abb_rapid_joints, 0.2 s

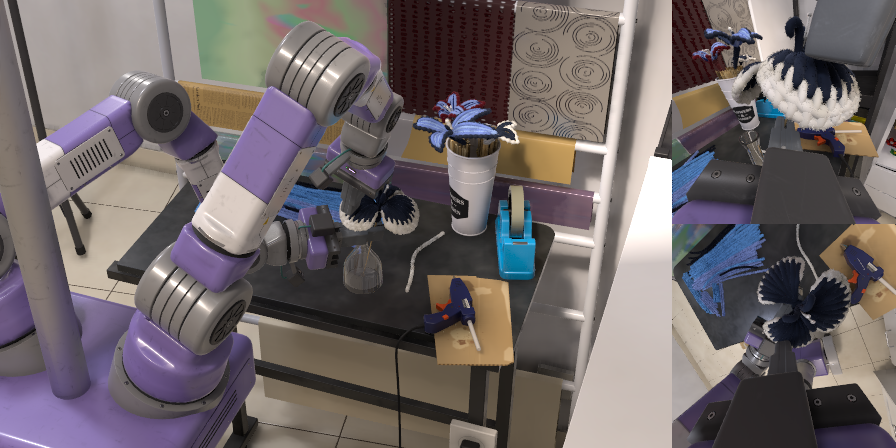R joints 12 18 1 116 -6 34 5, 442 -223 239, 21 25 -95, -19 -94 -29, 0. L joints -29 80 -6 97 -26 -69 -24, 506 -239 144, 59 -80 -8, -78 -54 -31, 1. Torso joints 248. Camera -887 -757 1271, 74 31 -60, 37 -93 -3
T_ROB_R: MoveAbsJ [11.9,18.0,1.3,115.8,-6.0,33.6,4.7], vmax, fine, tool0;
T_ROB_R: g_MoveTo 0.0;
T_ROB_L: MoveAbsJ [-28.6,79.8,-5.8,97.3,-25.6,-69.2,-23.9], vmax, fine, tool0;
T_ROB_L: g_MoveTo 1.4;
Set_torso [247.6];

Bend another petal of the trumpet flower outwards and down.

T_ROB_R: MoveAbsJ [11.2,19.4,0.9,116.9,-6.6,31.1,5.8], vmax, fine, tool0;
T_ROB_R: g_MoveTo 0.3;
T_ROB_L: MoveAbsJ [-28.5,79.9,-5.8,97.3,-25.8,-69.5,-23.9], vmax, fine, tool0;
T_ROB_L: g_MoveTo 0.0;
